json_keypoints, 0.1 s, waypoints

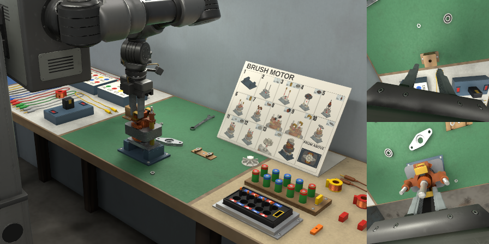R 351 -52 1041, 1 1 -100, 15 -99 -1, 25. L 538 239 1034, 1 0 -100, -97 24 -1, 45. Base. Camera -483 -1360 1678, 57 72 -40, 79 -61 1
{"right": {"points": [349.8, -53.3, 1161.2, 347.3, -29.9, 1041.4, 353.9, -74.0, 1040.9]}, "left": {"points": [536.8, 239.0, 1153.8, 506.3, 246.8, 1033.6, 569.1, 231.0, 1034.1]}, "base": [0.0, 0.0, 0.000]}

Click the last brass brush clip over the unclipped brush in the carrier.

{"right": {"points": [349.8, -52.0, 1143.1, 346.9, -34.8, 1023.1, 352.0, -69.2, 1023.1]}, "left": {"points": [539.2, 239.8, 1153.2, 508.6, 247.8, 1033.0, 571.3, 231.5, 1033.4]}, "base": [-0.3, 0.0, 0.000]}
